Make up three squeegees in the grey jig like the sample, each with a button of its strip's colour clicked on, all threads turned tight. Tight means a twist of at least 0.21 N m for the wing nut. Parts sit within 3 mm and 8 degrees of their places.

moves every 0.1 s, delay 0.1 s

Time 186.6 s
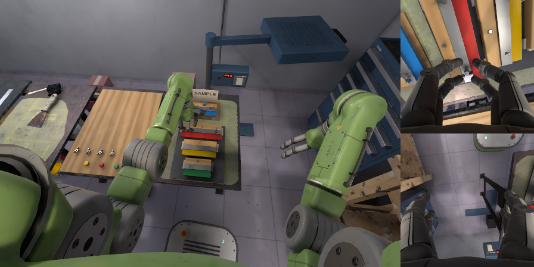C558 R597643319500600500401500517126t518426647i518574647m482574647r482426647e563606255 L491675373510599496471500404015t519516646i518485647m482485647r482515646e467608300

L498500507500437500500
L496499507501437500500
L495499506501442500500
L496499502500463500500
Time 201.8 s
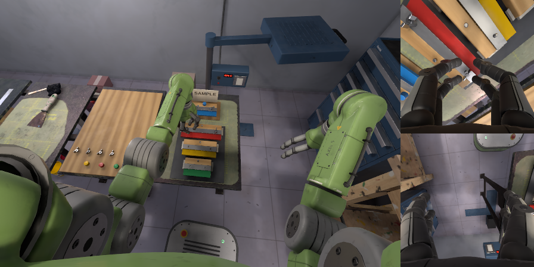C558 R597643319500600500401500517126t518426647i518574647m482574647r482426647e563605255 L490676371507599493429500430019t519518646i518483647m482483647r482517647e468608301

L503499506500443500500
L501499506500443500500
L500500507501443500500
L498502506501443500500
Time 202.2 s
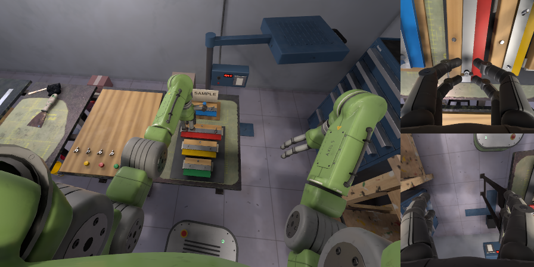C558 R597643319500600500401500517126t518426647i518574647m482574647r482426647e563605255 L491676374510600500503499400019t519518646i518483647m482483647r482517647e467606299

L497503506501443500500e500501497
L495505506500443500500
L494508504500442500500
L493509503501442500500e501503499
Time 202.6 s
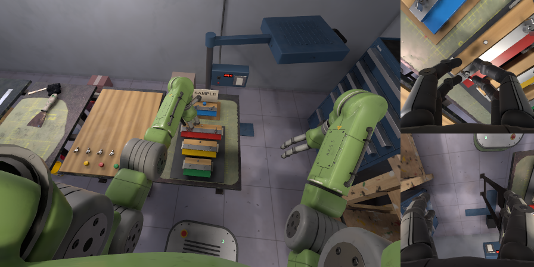C558 R597642319500600500401500517126t518426647i518574647m482574647r482426647e563605255 L490678377507600507575500434019t519518646i518483647m482483647r482517647e467605298

L493508502501446500500e501506499
L495504500501466500500e501504500
L498500500501487500500e501501501
hold
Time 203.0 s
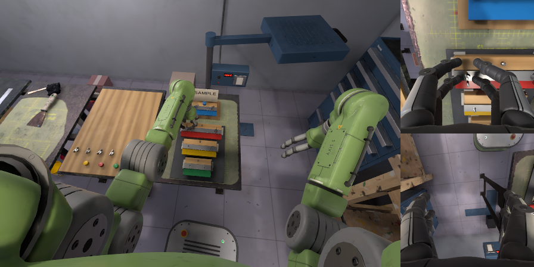C558 R597642319500600500401500517126t518426647i518574647m482574647r482426647e563605255 L487680378501599510599500489019t519518646i518483647m482483647r482517647e468606298

L500499499500500500500
hold
Lt500497500i500503500m500503500r500497500
Lt500495500i500506500m500505500r500494500
Lm500505500
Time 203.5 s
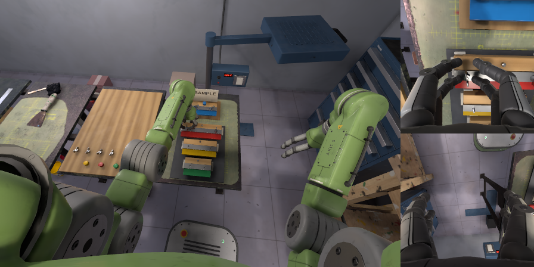C558 R597642319500600500401500517126t518426647i518574647m482574647r482426647e563605255 L487680378501599510599500490016t519516646i518484647m482484647r482516647e468606298

Lt500495500i500506500m500505500r500494500
Lt500495500i500506500m500501500r500499500
Lt500495500i500506499m500500499r500499499
Lt500495500i500506500m500500499
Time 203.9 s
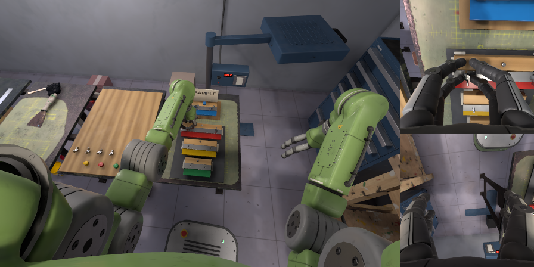C558 R597642319500600500401500517126t518426647i518574647m482574647r482426647e563605255 L487680378501599510599500490002t519509647i518491647m482486647r482513648e468606298

Lt500497500i500502500m500502499r500497499
Lt500494497i500510495m500512496r500487495
Lt500492495i500513492m500516494r500484493
L500499499500504500500t500499499i500504498m500506499r500494498
